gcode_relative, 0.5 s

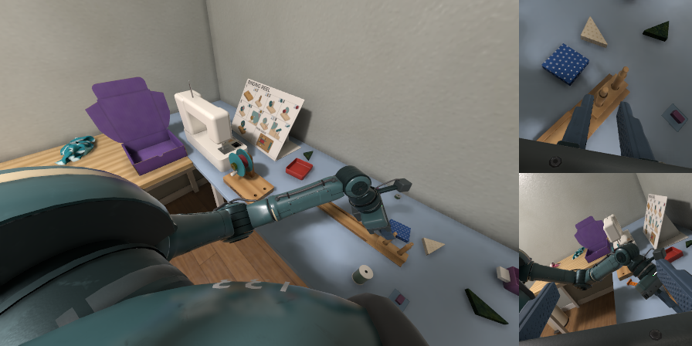R 363 -256 354, 24 97 -7, 93 -25 -27, 110. L 499 -126 93, 19 -66 -73, -96 -28 1, 28. Base. Head 32 43. Camera 100 44 537, 62 39 -68, 53 -85 0

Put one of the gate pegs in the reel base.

T2 G91 G1 X5.4 Y-24.8 Z-34.3
